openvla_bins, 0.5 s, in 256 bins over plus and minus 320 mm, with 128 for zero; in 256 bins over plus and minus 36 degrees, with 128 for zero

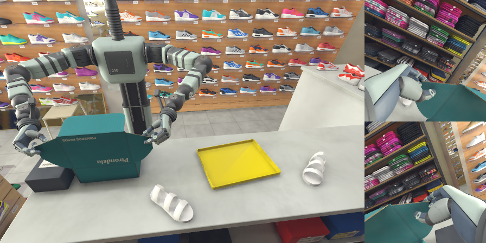R -444 84 548, 92 39 -11, -33 57 -75, 11, tips 13 23 104, 12 56 105, 5 36 62, -8 34 55. L -121 58 575, -80 53 -27, -55 -49 67, 8, tips 13 -25 105, 13 -53 106, 6 -37 62, -8 -34 55. Base. Camera 586, -1 -81 -59

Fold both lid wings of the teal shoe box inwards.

128 128 128 128 128 128 4 128 130 128 129 125 128 128 128 128 128 128 128 128 128 128 128 128 128 2 128 125 128 129 131 128 128 128 128 128 128 128 128 128 128
